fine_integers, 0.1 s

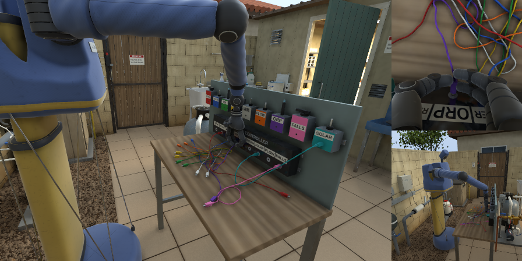R 842 -166 99, 6 0 -100, -14 99 0, 2, tips 0 -19 160, 15 2 161, -15 9 163. Base. Camera 278 -1074 550, 31 89 -33, 94 -33 2
84216,-16566,9897,-2087,30736,8,190,0,-1866,15983,1517,213,16054,-1517,935,16265,0,0,0

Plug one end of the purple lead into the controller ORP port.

84812,-16544,9960,-2084,30713,8,0,0,-625,15339,1517,-495,15568,-1517,-464,15517,16,0,0
